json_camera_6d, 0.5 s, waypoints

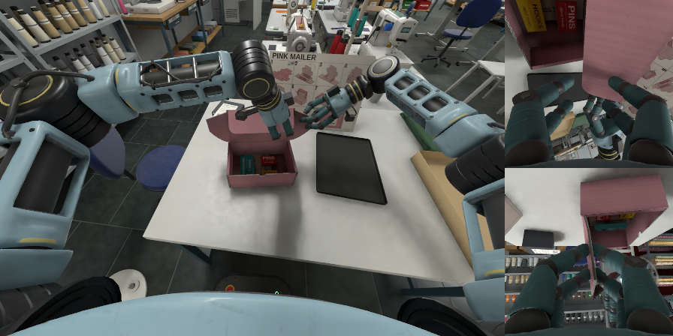R 178 -156 558, -75 39 54, -4 79 -62, 0, tips 18 -4 130, 19 8 130, -19 9 131, -19 -3 129. L 88 -127 485, 40 16 90, -13 -96 23, 41, tips 18 31 131, 19 -26 131, -19 -29 132, -19 26 131. Base. Head 3 53. Camera 1332, 0 -60 -80
{"right": {"position": [0.178, -0.156, 0.558], "rotation": [0.664, 0.481, 0.572, -0.038, 0.786, -0.617], "gripper": 0.000, "thumb": [0.018, -0.004, 0.130], "index": [0.019, 0.008, 0.130], "middle": [-0.019, 0.009, 0.131], "ring": [-0.019, -0.003, 0.129]}, "left": {"position": [0.088, -0.127, 0.485], "rotation": [-0.909, 0.211, 0.361, -0.132, -0.964, 0.230], "gripper": 0.041, "thumb": [0.018, 0.031, 0.131], "index": [0.019, -0.026, 0.131], "middle": [-0.019, -0.029, 0.132], "ring": [-0.019, 0.026, 0.131]}, "base": [0.000, 0.000, 0.000], "head": [0.056, 0.924]}

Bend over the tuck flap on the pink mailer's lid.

{"right": {"position": [0.178, -0.157, 0.557], "rotation": [0.666, 0.485, 0.567, -0.041, 0.782, -0.621], "gripper": 0.000, "thumb": [0.019, 0.023, 0.110], "index": [0.019, -0.031, 0.099], "middle": [-0.019, -0.031, 0.098], "ring": [-0.019, 0.030, 0.101]}, "left": {"position": [0.087, -0.152, 0.460], "rotation": [-0.906, 0.221, 0.361, -0.113, -0.948, 0.298], "gripper": 0.038, "thumb": [0.020, 0.026, 0.132], "index": [0.019, -0.028, 0.131], "middle": [-0.019, -0.029, 0.131], "ring": [-0.019, 0.028, 0.131]}, "base": [0.000, 0.000, 0.000], "head": [0.057, 0.921]}
